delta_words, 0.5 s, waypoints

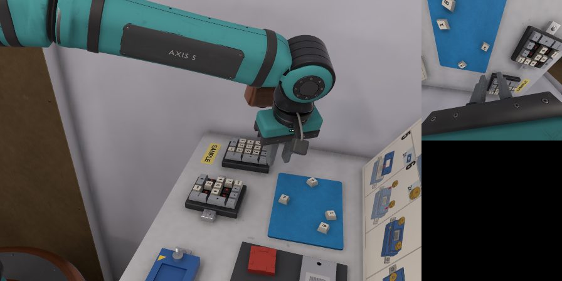R 129 479 634, -7 96 25, -97 0 -24, 23. Camera 566, -1 57 82, 100 1 0

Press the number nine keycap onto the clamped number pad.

R right 83 down 23 away 12 tipnear 3 ccw 16 tipright 1
